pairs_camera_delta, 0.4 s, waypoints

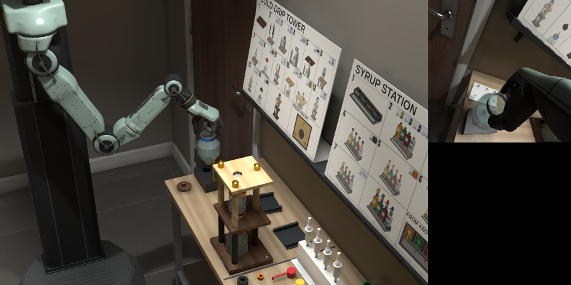R -23 -29 2494, 1 84 54, 100 1 -4, 35, tips 19 19 149, 19 92 150, 8 54 76, -13 52 67. Base. Camera 1520, -1 -84 -54

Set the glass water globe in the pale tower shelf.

position x=+51 y=-60 z=-49 rotation rx=-0.3 ry=-0.3 rz=+0.2 grip=-15 thumb thumb_x=+1 thumb_y=+14 thumb_z=-1 index index_x=+1 index_y=-13 index_z=-2 middle middle_x=+0 middle_y=+0 middle_z=+0 ring ring_x=+0 ring_y=+0 ring_z=+0 | base forward=+0 left=+0 turn_left=+0.0
